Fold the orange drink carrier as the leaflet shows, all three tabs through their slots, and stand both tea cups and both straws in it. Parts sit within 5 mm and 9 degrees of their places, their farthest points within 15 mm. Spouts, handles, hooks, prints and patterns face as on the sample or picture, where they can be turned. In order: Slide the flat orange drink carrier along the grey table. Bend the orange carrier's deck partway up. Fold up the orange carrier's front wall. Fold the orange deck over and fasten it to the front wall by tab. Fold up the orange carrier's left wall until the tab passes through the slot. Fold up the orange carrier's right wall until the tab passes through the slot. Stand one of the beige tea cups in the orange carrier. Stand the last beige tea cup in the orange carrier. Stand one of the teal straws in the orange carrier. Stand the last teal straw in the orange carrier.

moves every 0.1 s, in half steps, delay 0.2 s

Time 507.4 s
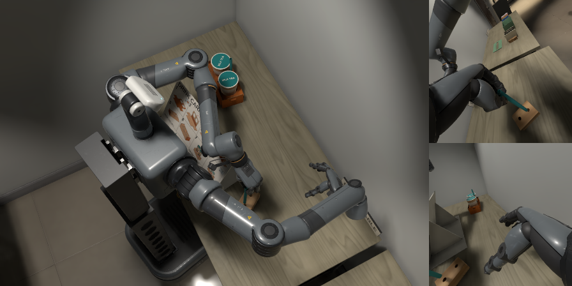C566 R576899388429569517523499597096t517487622i529604624m506607625r482607621e532840318 L519891376500600500427500569003t517465624i524442625m506447624r487450621e471847480

L520430554500504500500
Re502500501 L519424567498504499500e475464542
L517424572498504499500
L513428580500506500500
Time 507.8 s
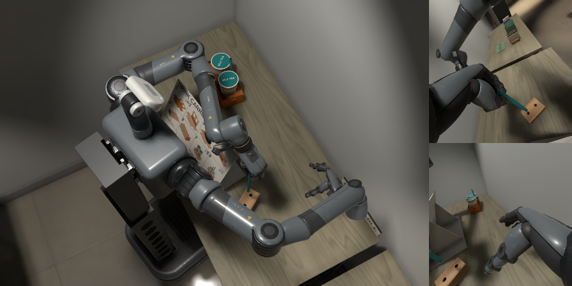C566 R576899388429569517523499597096t517487622i529604624m506607625r482607621e532840318 L523878386500600499429501570003t517465624i524442625m506447624r487450621e468842486

L511434586
L507440590500504500500
L505444593500504500500
L500450595500504500500
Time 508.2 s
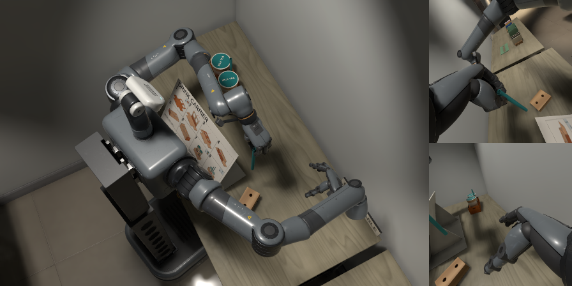C566 R576899388429569517523499597096t517487622i529604624m506607625r482607621e532839318 L525863404501600499432501573003t517465624i524442625m506447624r487450621e461836496

L498456598499504502500
L494460600499504502500
L492464601500506500500
L491470603
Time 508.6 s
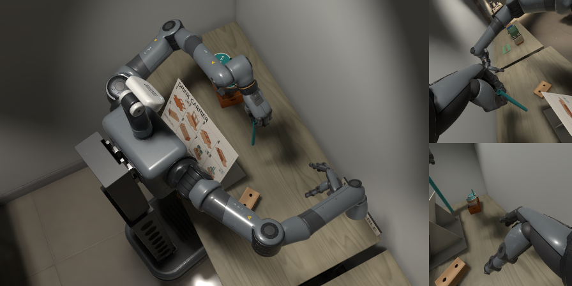C566 R576899388429569517523499597096t517487622i529604624m506607625r482607621e532839318 L525852425501600498434502575003t517465624i524442625m506447624r487450621e451836505

L488474603502504501500e457496526
L484476605500504500500
L483480604500504500500
L480486604500504500500
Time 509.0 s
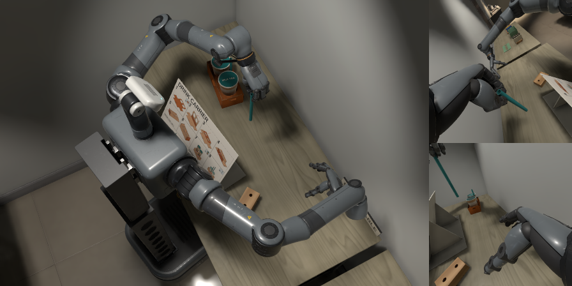C566 R576899388429569517523499597096t517487622i529604624m506607625r482607621e532840318 L523845448501600497437503578003t517465624i524442625m506447624r487450621e441836512

L477490604500504500500
L476494605502504501500
L474498604502506501500e463498513
L468504602
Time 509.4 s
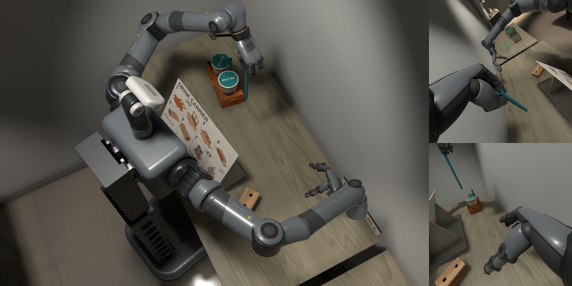C566 R576899388429569517523499597096t517487622i529604624m506607625r482607621e532840318 L518842472501600497440503580003t517465624i524442625m506447624r487450621e432838516

L465508602500504500500
L462514599500504500500
L459520597499504502500
L456530591499504502500
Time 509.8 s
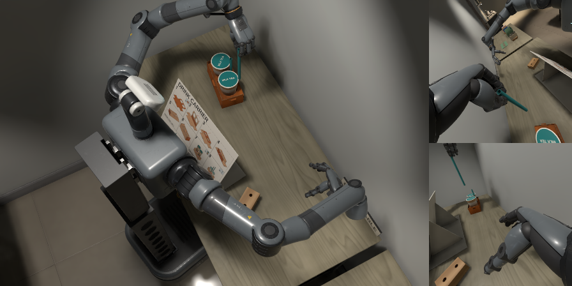C566 R576899388429569517523499597096t517487622i529604624m506607625r482607621e532839318 L511843494501600496443504582003t517465624i524442625m506447624r487450621e423839519

L452538588500504500500
L445548577502504501500e451514508
L441558563502506501500e444516504
L439568540500506500500
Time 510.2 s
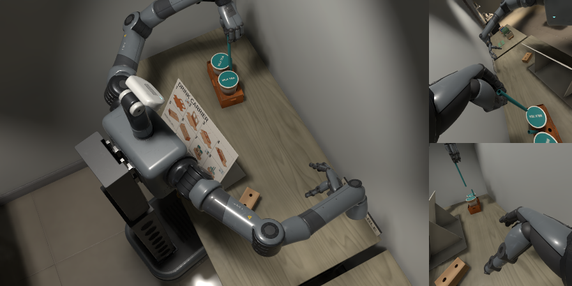C566 R576899388429569517523499597096t517487622i529604624m506607625r482607621e532839318 L501850514501600495445504584003t517465624i524442625m506447624r487450621e414843521

L443574520500504500500
L464572509
L487566502
L502566501
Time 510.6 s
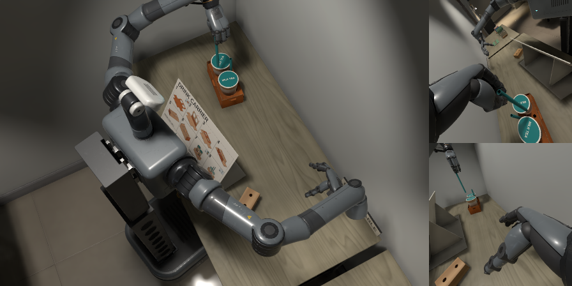C566 R576899388429569517523499597096t517487622i529604624m506607625r482607621e532839318 L488866522501600495448504585003t517465624i524442625m506447624r487450621e401848521

L507568501
L507564501
L506556502e497516497
L503546503e498508499
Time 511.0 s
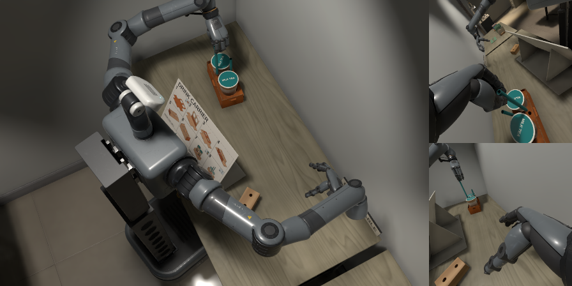C566 R576899388429569517523499597096t517487622i529604624m506607625r482607621e532839318 L489881523500600495448504585003t517465624i524442625m506447624r487450621e398854520

L503534503e501510498
L503518500
L501504498
hold
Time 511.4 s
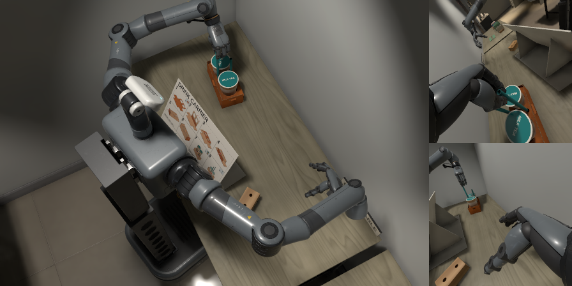C566 R576899388429569517523499597096t517487622i529604624m506607625r482607621e532839318 L490890523500600495448504585003t517465624i524442625m506447624r487450621e397857520

hold
hold
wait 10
Lt503494498i499508497
hold
